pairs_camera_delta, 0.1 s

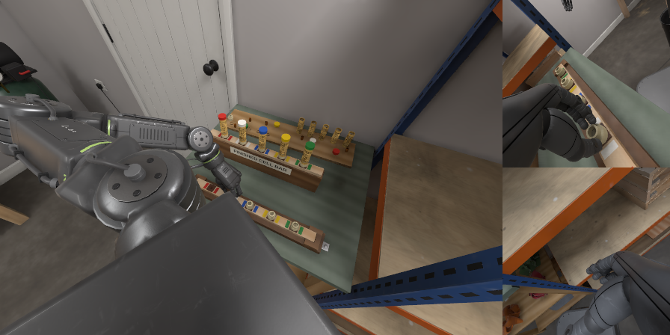R 367 465 261, -63 -20 75, 74 15 66, 81, tips 13 -10 103, 18 89 104, 3 90 105, -11 90 102, -24 88 86. L -71 82 614, 0 61 79, -83 -44 33, 18, tips 12 -23 105, 20 -52 104, 6 -55 105, -9 -36 47, -19 -35 43. Base. Head 53 53. Camera 594, 0 -61 -80

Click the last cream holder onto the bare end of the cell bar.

R: position x=+0 y=+0 z=+0 | L: position x=+0 y=-6 z=-8 rotation rx=+0.0 ry=-0.6 rz=-0.8 grip=+6 thumb thumb_x=+0 thumb_y=+4 thumb_z=+0 index index_x=+0 index_y=-5 index_z=+1 middle middle_x=+0 middle_y=-4 middle_z=+0 ring ring_x=+0 ring_y=+0 ring_z=+1 little little_x=+0 little_y=+0 little_z=+1 | base forward=+0 left=+0 turn_left=+0.0
